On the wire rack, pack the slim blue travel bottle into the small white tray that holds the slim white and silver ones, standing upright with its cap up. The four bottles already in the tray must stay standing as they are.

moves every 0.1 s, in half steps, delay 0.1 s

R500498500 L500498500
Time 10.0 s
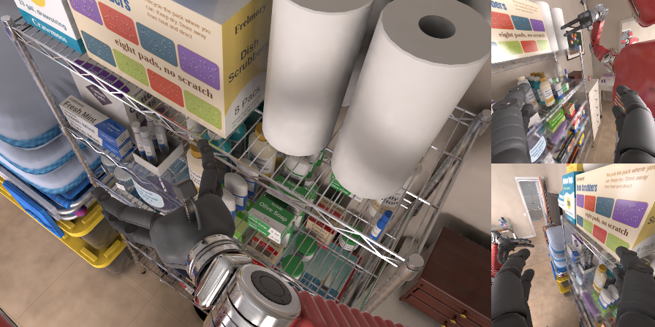C556 R472619321449529581585501553126t518426647i518574647m482574647r482426647e568650263 L381661333600507494493519402126t518574647i518426647m482426647r482574647e314727294

R500500500 L502500499
R499506498e500508500 L500506497e500510500
R500514497e500518500 L500514497e501518502
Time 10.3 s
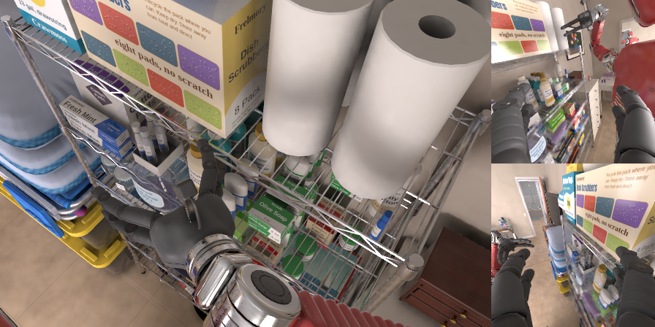C556 R472619321449529581585501553126t518426647i518574647m482574647r482426647e568650264 L381661333600507494493519402126t518574647i518426647m482426647r482574647e314727294

R502522499e500526497 L499522498e501526502
R502528499e500532497 L500528500e501532502
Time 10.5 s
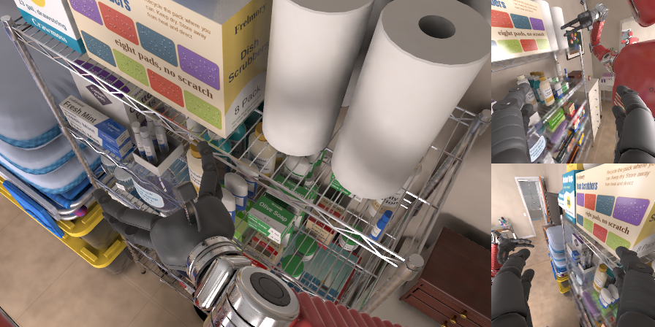C556 R472622321449529581585501553126t518426647i518574647m482574647r482426647e568653263 L381664333600507494493519402126t518574647i518426647m482426647r482574647e314730294

R500538500e500540500 L500538500e501540502
R499546498e500548503 L500546500e502548499
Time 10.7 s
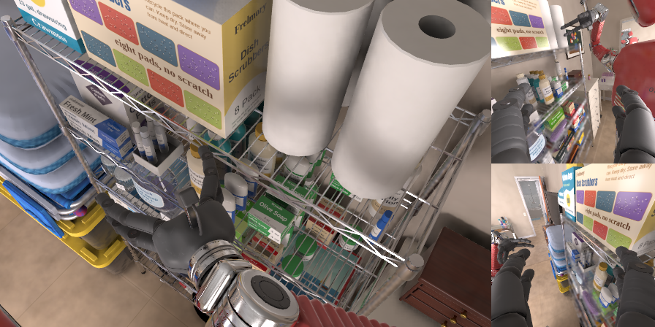C556 R472625321449529581585501553126t518426647i518574647m482574647r482426647e568657263 L381667333600507494493519402126t518574647i518426647m482426647r482574647e314734294

R500550500e502552506 L500550500e502552496
R500550500e502552509 L502550499e502550496
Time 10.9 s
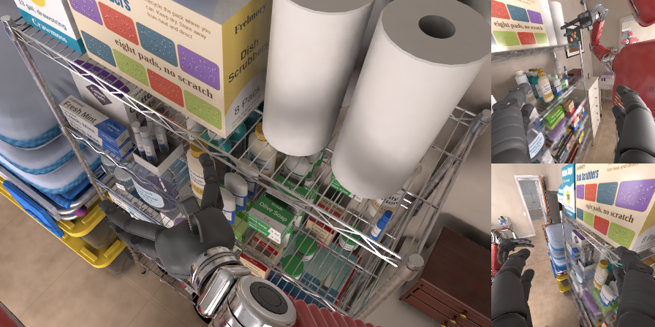C556 R472631321449529581585501553126t518426647i518574647m482574647r482426647e569662264 L381673333600507494493519402126t518574647i518426647m482426647r482574647e314739294

R502548499e500550507 L502548499e502550496
R500542497e500544503 L499542498e502546499
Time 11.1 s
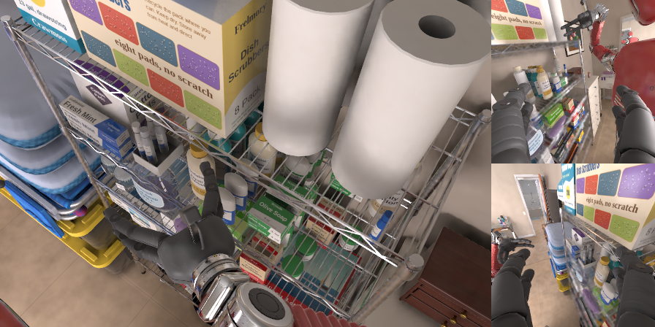C556 R472636321449529581585501553126t518426647i518574647m482574647r482426647e569667265 L381678333600507494493519402126t518574647i518426647m482426647r482574647e314744294

R499538498e500540500 L499538498e500542503
R500538500e500540500 L499536498e500542503
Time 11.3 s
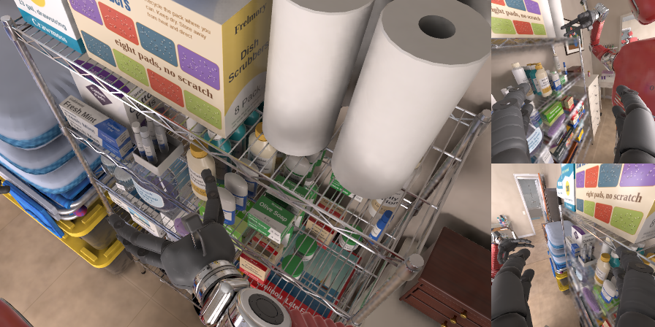C556 R472640321449529581585501553126t518426647i518574647m482574647r482426647e569670265 L381682333600507494493519402126t518574647i518426647m482426647r482574647e314747294

R500542500e500544503 L500542500e500544500
R500540500e500542503 L500540500e500544500
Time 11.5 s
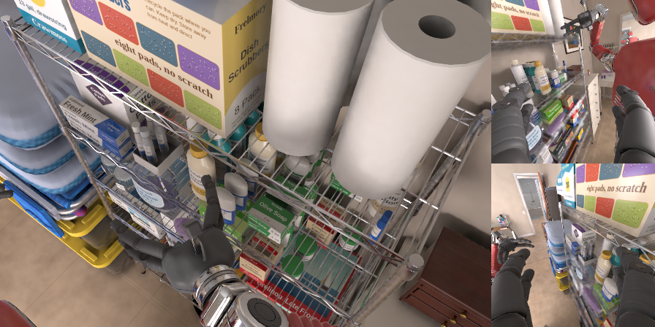C556 R472645321449529581585501553126t518426647i518574647m482574647r482426647e569676265 L381687333600507494493519402126t518574647i518426647m482426647r482574647e314753294

R500538500e500542503 L502538499e500542503
R500538497e498542501 L500536500e498542504
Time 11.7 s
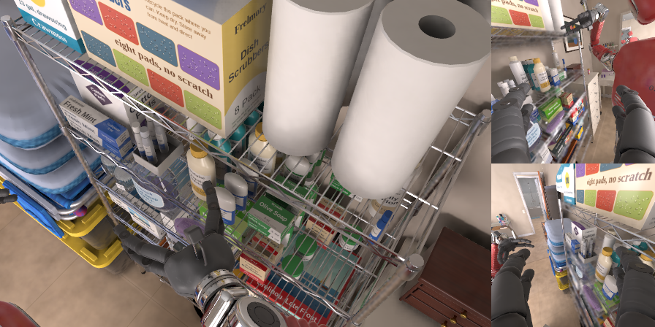C556 R472649321449529581585501553126t518426647i518574647m482574647r482426647e569681265 L381691333600507494493519402126t518574647i518426647m482426647r482574647e314758294

R500542497e500544503 L500542500e498546501
R500540500e500544503 L500542500e498546501
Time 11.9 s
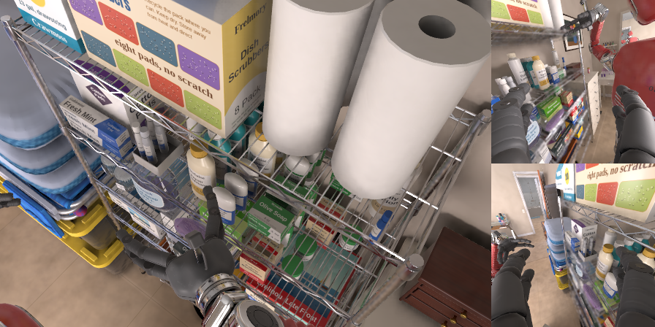C556 R472653321449529581585501553126t518426647i518574647m482574647r482426647e569683265 L381695333600507494493519402126t518574647i518426647m482426647r482574647e314760294

R500542500e499546506 L499544498e500548500
R500540500e500544503 L500540500e500544503
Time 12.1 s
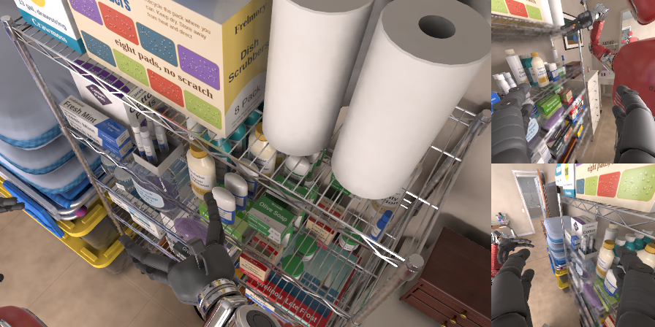C556 R472658321449529581585501553126t518426647i518574647m482574647r482426647e569690266 L381701333600507494493519402126t518574647i518426647m482426647r482574647e314767295

R500540500e500544503 L502540499e500544503
R500538500e500542503 L502538499e501544504
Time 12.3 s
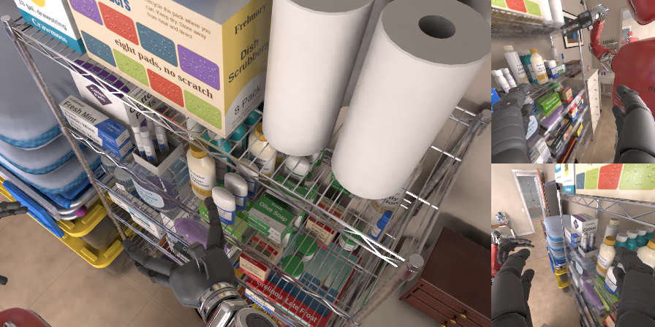C556 R472663321449529581585501553126t518426647i518574647m482574647r482426647e569694266 L381705333600507494493519402126t518574647i518426647m482426647r482574647e314772295

R499542498e499544506 L499542498e500546503
R499544498e500546507 L499544498e498548501
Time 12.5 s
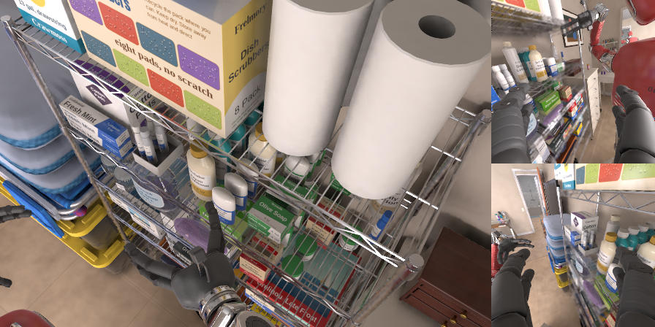C556 R472667321449529581585501553126t518426647i518574647m482574647r482426647e568699267 L381709333600507494493519402126t518574647i518426647m482426647r482574647e314776295

R502540499e499544506 L500540500e500544503
R502536499e498540504 L502536499e498542504
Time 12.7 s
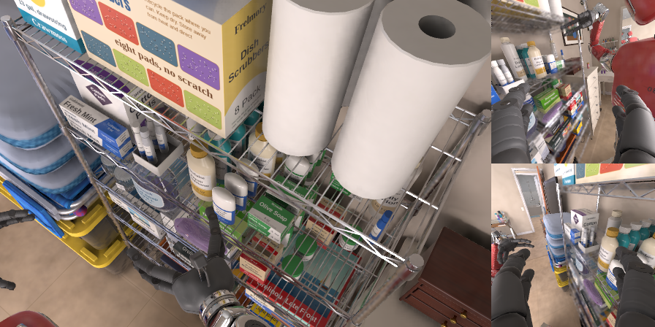C556 R472672321449529581585501553126t518426647i518574647m482574647r482426647e568704267 L381714333600507494493519402126t518574647i518426647m482426647r482574647e314781295

R502538499e499542506 L502538499e498544504
R500540500e499542506 L500540500e498544504
